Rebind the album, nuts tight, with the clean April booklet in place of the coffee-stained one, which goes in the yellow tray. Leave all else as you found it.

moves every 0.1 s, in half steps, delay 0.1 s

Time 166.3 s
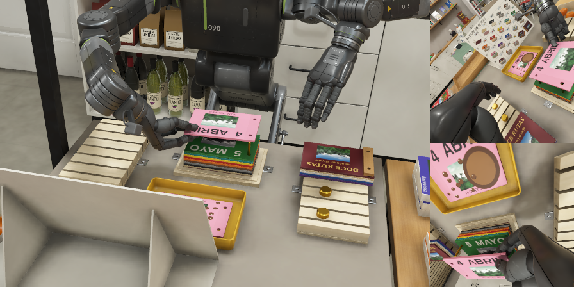C533 R492660511591511540485599507000t515540623i524552626m507554625r490543556l478542550e433625568 L559640504500600500561500579096t515517621i521390622m504390623r487389619l473393601e636599571

hold
hold
R500498504500502500500t509539475m497478485
R500498504500504500500
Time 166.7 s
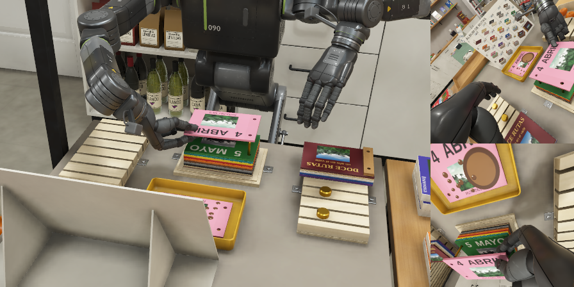C533 R492660511591512540484599507000t515540623i524552626m507554625r490543556l478542550e433625568 L559640504500600500561500579096t515517621i521390622m504390623r487389619l473393601e636599571

R498500504
hold
hold
hold
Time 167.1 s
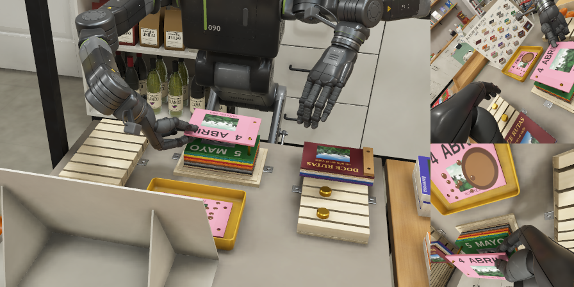C533 R492660511592512538484599507000t516540623i525552626m506554625r490543556l478542550e432625568 L559640504500600500561500579096t515517621i521390622m504390623r487389619l473393601e636599571

hold
R501498503500500504500
R501500503498500508500
R503502504499500515500
R503502504499500520500e510476494
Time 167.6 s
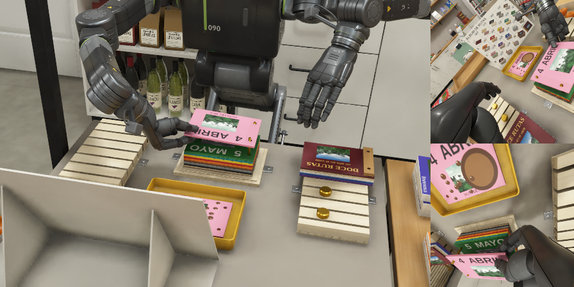C533 R492660511591514538482598507000t516540623i525552626m506554625r490543556l478542550e432624568 L559640504500600500561500579096t515517621i521390622m504390623r487389619l473393601e636599571

R503502504499500520500
R503502504499500515500
Rt509538476i492475486
hold
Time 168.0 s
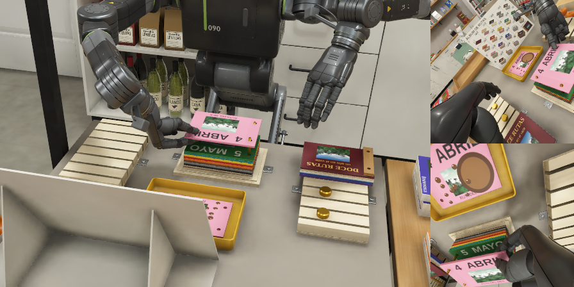C533 R492662511589525538471595507000t515541623i525552626m507555625r490543556l478542550e433620568 L559640504500600500561500579096t515517621i521390622m504390623r487389619l473393601e636600571

hold
R501496503t504521491i496487494m499487493
R501492503t500501500i501500500m500499500
Rt500499500i500501500m499501500
Rt500498500i500501500m499501500
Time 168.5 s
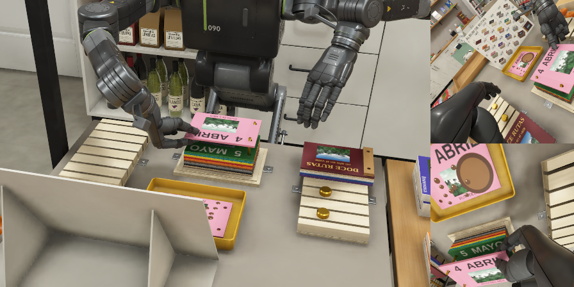C533 R492662511589526538469595507000t515540623i525553626m508556626r490543556l478542550e433620567 L559640504500600500561500579096t515517621i521390622m504390623r487389619l473393601e636600571

Ri499501499m499501499
Rt500498499i499502499m500502499
R491498504t500494500i500508499m500504499r500498504l500499503
R480498508t500493501i499507500m500504499
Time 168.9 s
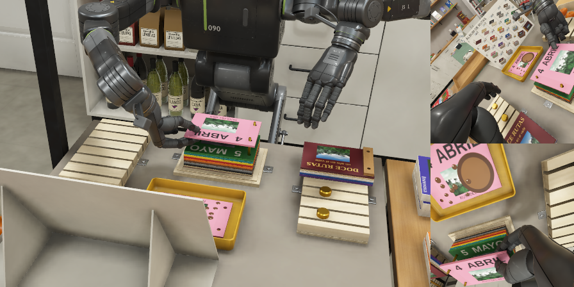C533 R493661511589527538469595507004t515538623i524555625m506559626r490543556l478542550e433620567 L559640504500600500561500579096t515517621i521390622m504390623r487389619l473393601e636600571

R470500510t500496501i500504500r500498507l501498506
R468500510t500499501r500500504l501499503
R463500510r500500504l501498503
R461496511m500499500l501499503
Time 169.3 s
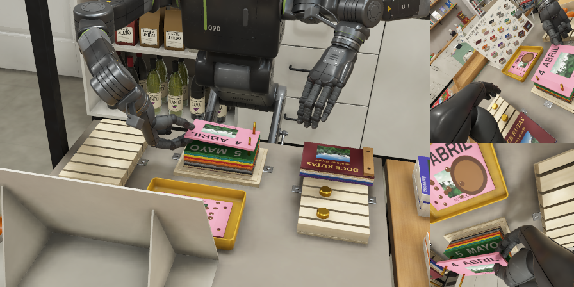C533 R488661512589527538469595507015t515532624i524561625m507563625r490541562l478540556e430620569 L559640504500600500561500579096t515517621i521390622m504390623r487389619l473393601e636600571

R462480517r500500502
R468462522m500499500r500500502
R484440528l500500501
R499430529i499500500r500499501
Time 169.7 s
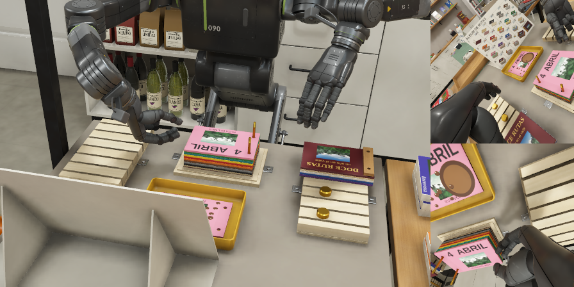C533 R481658515589527537469595507014t515532624i524561625m507562625r490541565l479539559e423618572 L559640504500600500561500579096t515517621i521390622m504390623r487389619l473393601e636600571

R506438523
R505458516
R503480508
R500492504
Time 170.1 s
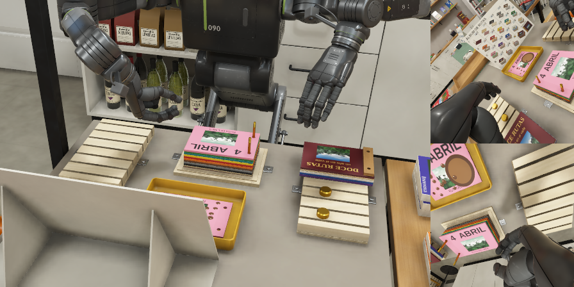C533 R482647519589527537469595506014t515532624i523562625m507562625r490540566l479539559e419613574 L559640504500600500561500579096t515517621i521390622m504390623r487389619l473393601e636600571

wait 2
Ll499497498
Lt500499501i499500501m500507501r500502500
Lt500498501i497502501m500528497r500523502l500507503
Lt500496502i495504502m501558476r501555489l502535506
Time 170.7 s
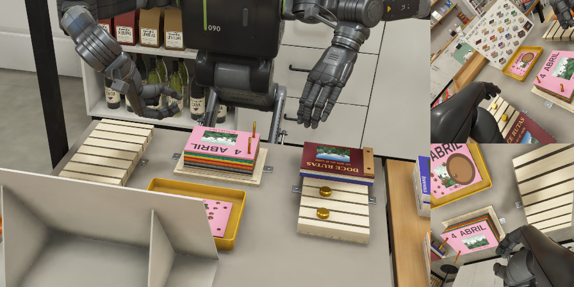C533 R482646519589527538469595507014t515532624i523562625m507562625r490540566l479539559e419613574 L559640504500600500561500579096t515517621i521390622m504391623r487389619l472392600e636600571

Lt500496502m502555461r502565459l506563486
Lm500532458r502542449l506557458
Li498501500m501510475r501515465l502528456
Ll501505475
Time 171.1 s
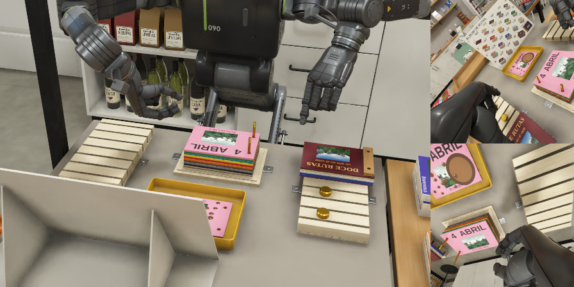C533 R482646519589527538469595507014t515532624i523562625m507562625r490540566l479539559e419613574 L559640504500600500561500579074t515513623i516393623m505454586r489459583l478457587e636600571

Lm500501496r501500498l501500494
Lr500499496l500499497
Rt500496501i500506502m499496498 Lr500499496l500499497
Rt500482503i499521503m499486486 Ll501500498
